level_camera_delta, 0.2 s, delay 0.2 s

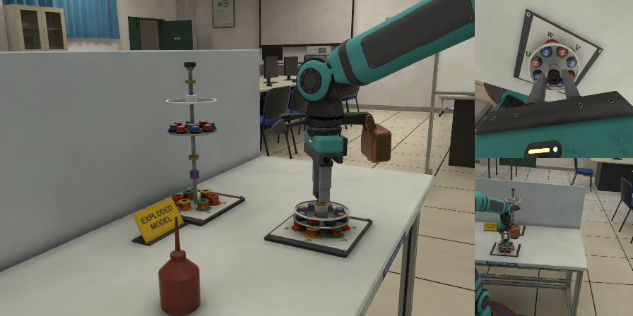R 162 276 835, 0 100 0, -10 0 99, 31. Camera 358, 0 23 97, 100 2 0

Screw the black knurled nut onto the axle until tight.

R500500500500381500500
